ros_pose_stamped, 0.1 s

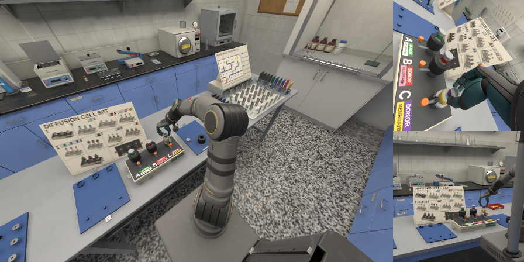R 497 -51 149, 0 -1 -100, 74 67 0, 24, tips 13 19 105, 18 56 106, 3 56 105. Base. Camera 3 109 697, 54 -42 -73, -61 -79 0
pose: {position: {x: 0.4967, y: -0.0509, z: 0.1487}, orientation: {x: 0.407, y: 0.914, z: -0.002, w: 0.001}}
gripper: {position: 0.0241}
thumb: {thumb_x: 0.0128, thumb_y: 0.0192, thumb_z: 0.1047}
index: {index_x: 0.0184, index_y: 0.0557, index_z: 0.1060}
middle: {middle_x: 0.0031, middle_y: 0.0562, middle_z: 0.1053}
base: {forward: 0.0000, left: 0.0000, turn_left: 0.000}

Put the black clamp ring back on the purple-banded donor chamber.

pose: {position: {x: 0.4933, y: -0.0578, z: 0.1722}, orientation: {x: 0.460, y: 0.888, z: -0.002, w: 0.001}}
gripper: {position: 0.0511}
thumb: {thumb_x: 0.0128, thumb_y: 0.0035, thumb_z: 0.1047}
index: {index_x: 0.0179, index_y: 0.0730, index_z: 0.1049}
middle: {middle_x: 0.0030, middle_y: 0.0714, middle_z: 0.1053}
base: {forward: 0.0000, left: 0.0002, turn_left: 0.000}
